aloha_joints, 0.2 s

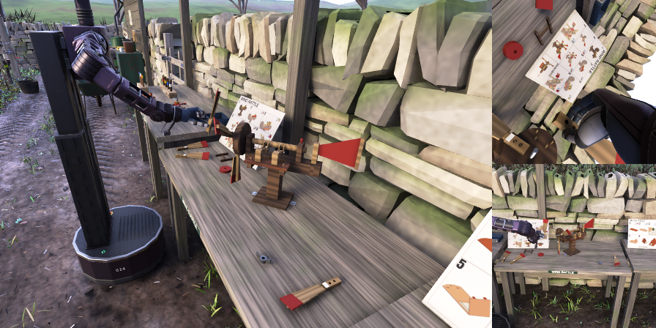R joints 23 85 -65 97 -70 -32 71, 488 -478 261, 75 -62 -23, 63 78 -4, 12, tips 13 25 104, 21 49 105, 6 51 105, -8 36 47, -18 35 43. Torso joints 807. Base. Camera 266 -1545 617, 31 84 -44, 94 -33 3
[0.404, 1.483, -1.131, 1.692, -1.220, -0.554, 1.247, 0.15, 0.013, 0.025, 0.104, 0.021, 0.049, 0.105, 0.006, 0.051, 0.105, -0.008, 0.036, 0.047, -0.018, 0.035, 0.043, 0.807, 0.000, 0.000, 0.000]

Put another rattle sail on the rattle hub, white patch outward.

[0.427, 1.389, -1.099, 1.463, -1.436, -0.625, 1.387, 0.00, 0.017, 0.050, 0.094, 0.018, 0.036, 0.100, 0.005, 0.040, 0.100, -0.008, 0.036, 0.046, -0.018, 0.035, 0.043, 0.807, 0.000, 0.000, 0.000]
